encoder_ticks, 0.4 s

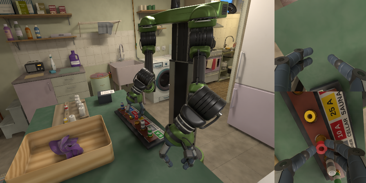R joints -45 25 100 -39 -105 -127, 494 103 90, 0 0 -100, -90 43 0, 16, tips 0 -16 145, 12 17 146, -12 16 146. L joints 32 34 90 39 -104 125, 598 471 113, 0 0 -100, 77 -63 0, 30, tips 0 24 145, 12 -23 147, -12 -23 147. Torso joints 593. Base. Camera 902 685 529, -55 -74 -38, -78 62 -7
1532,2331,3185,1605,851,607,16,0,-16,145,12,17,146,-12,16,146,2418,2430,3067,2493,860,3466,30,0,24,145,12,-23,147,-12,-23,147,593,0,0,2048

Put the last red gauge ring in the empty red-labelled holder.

1531,2315,3169,1612,875,630,1,0,-9,142,12,10,144,-12,10,144,2418,2430,3066,2494,860,3466,30,0,24,146,12,-23,147,-12,-23,147,593,0,0,2048
